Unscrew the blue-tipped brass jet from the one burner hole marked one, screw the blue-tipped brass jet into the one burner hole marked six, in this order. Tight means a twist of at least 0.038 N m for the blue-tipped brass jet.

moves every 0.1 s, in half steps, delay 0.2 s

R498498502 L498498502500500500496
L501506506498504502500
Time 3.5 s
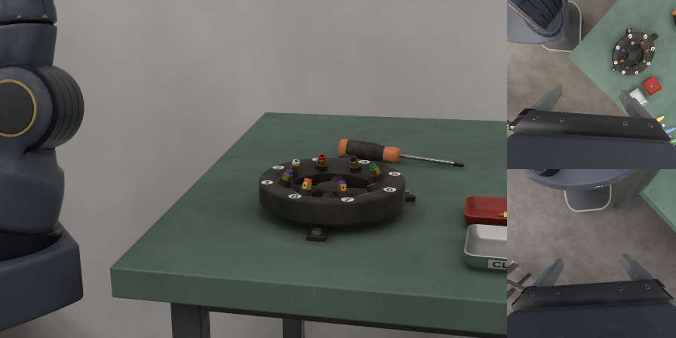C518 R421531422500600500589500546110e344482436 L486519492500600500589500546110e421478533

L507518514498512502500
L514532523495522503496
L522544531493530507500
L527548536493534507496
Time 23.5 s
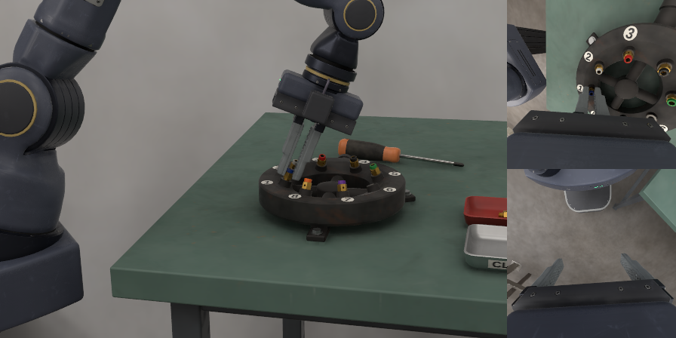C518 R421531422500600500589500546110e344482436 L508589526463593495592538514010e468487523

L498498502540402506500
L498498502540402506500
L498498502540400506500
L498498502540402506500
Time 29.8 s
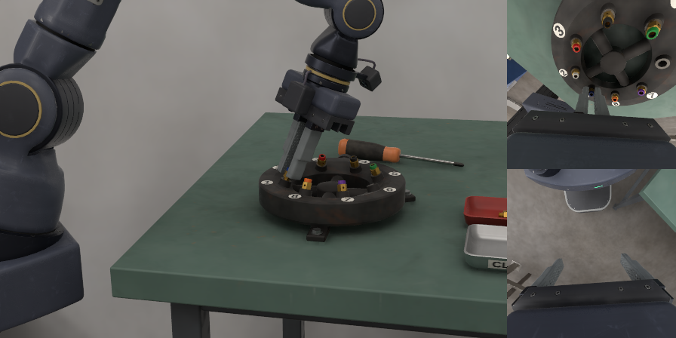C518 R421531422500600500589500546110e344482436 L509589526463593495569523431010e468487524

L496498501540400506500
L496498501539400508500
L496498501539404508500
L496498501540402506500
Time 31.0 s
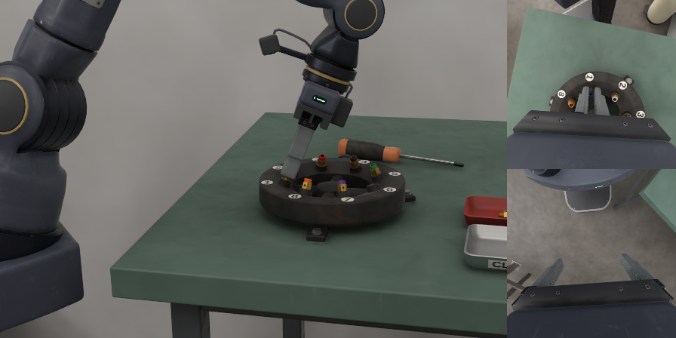C518 R421531422500600500589500546110e344482436 L508588526463593495489501599010e469487520

L498498500540402506500
L498498502538402506500
L498498502538402506500
L498498502540402506500
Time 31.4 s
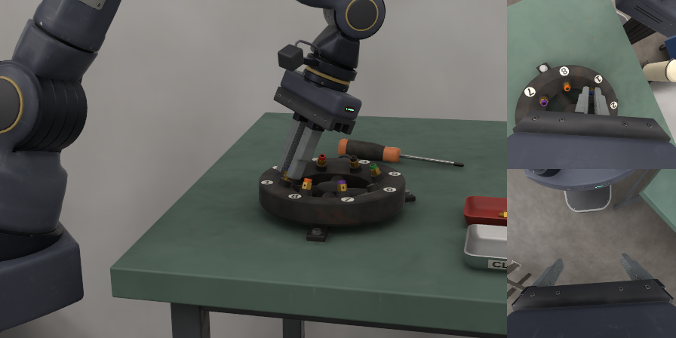C518 R421531422500600500589500546110e344482436 L508588526463593495426474562010e469487518

L498498502540402506500
L498498502540404506500
L498498502540402506500
L498498502540402506500
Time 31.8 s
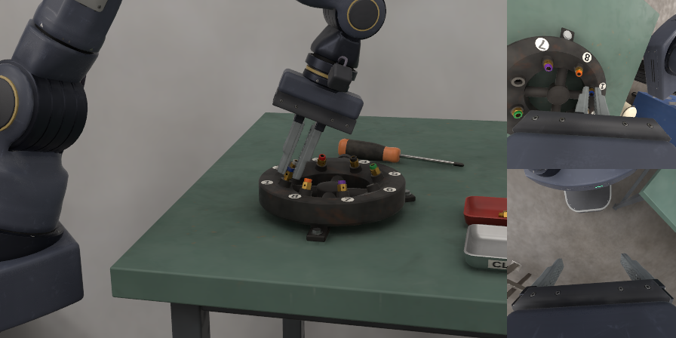C518 R421531422500600500589500546110e344482436 L509588526463593495408462487010e469487515

L498498502540404506500
L498498502538408506509
L498498502524444503500
L496498501508480500500
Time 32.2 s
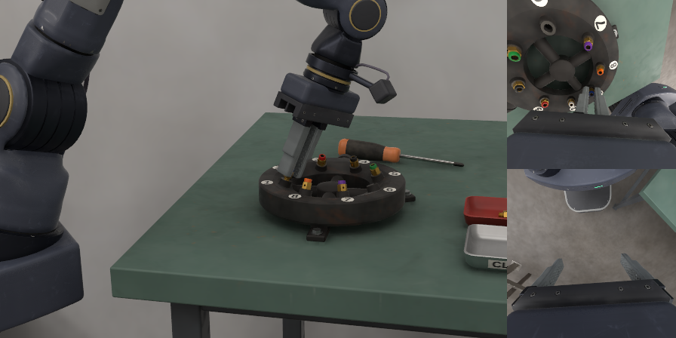C518 R421531422500600500589500546110e344482436 L509588526463593494445473421010e470488511

hold
hold
hold
L500498500484542499500
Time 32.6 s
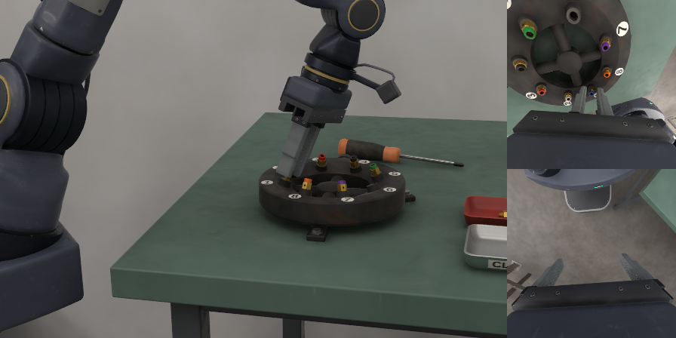C518 R421531422500600500589500546110e344482436 L508588526463593495453476415019e470487511

L500498500466584495500
L498498502460596494500
L498498502460598494500
L498498500460598494500
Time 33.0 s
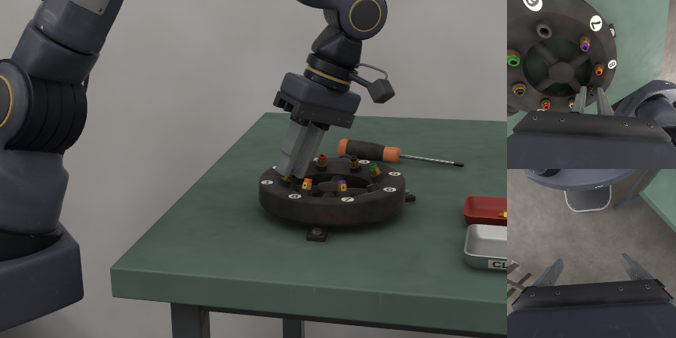C518 R421531422500600500589500546110e344482436 L509588526463593495419464454019e470487513

L498498502460598494500
L498498502460598494500
L498498502461598492500
L496498501461598492500
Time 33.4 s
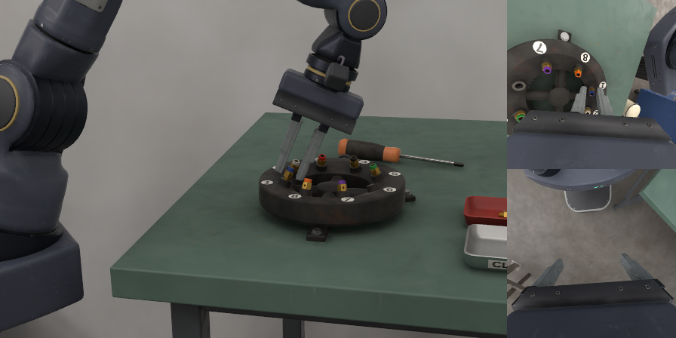C518 R421531422500600500589500546110e345482436 L509588526462593495411466532019e469487516

L496498501460598494500
L498498500462596494500
L498498500462598494500
L498498502460598494500
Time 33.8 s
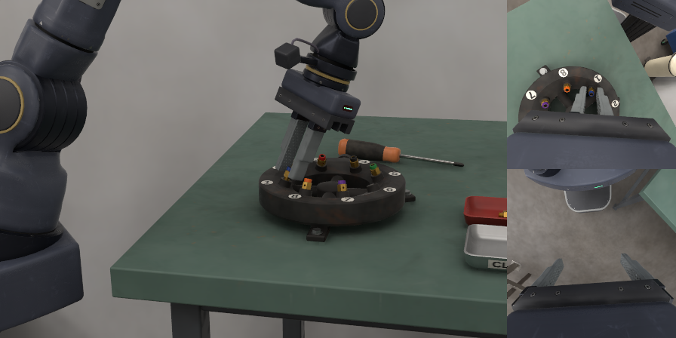C518 R421531422500600500589500546110e344482436 L509588526463593495459489590019e469487519

L498498502460598494500
L498498502460598494500
L496498501460598494500
L498498502460598494500
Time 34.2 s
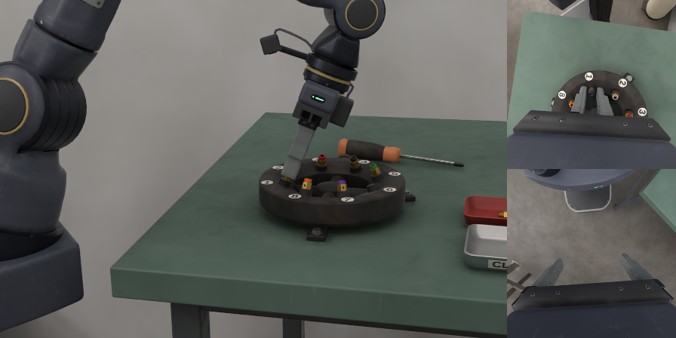C518 R421531422500600500589500546110e345482436 L509588526463593495532518593019e468487521

L498498500460598494500
L498498500460598494500
L496498501462596494500
L496498501463596493500
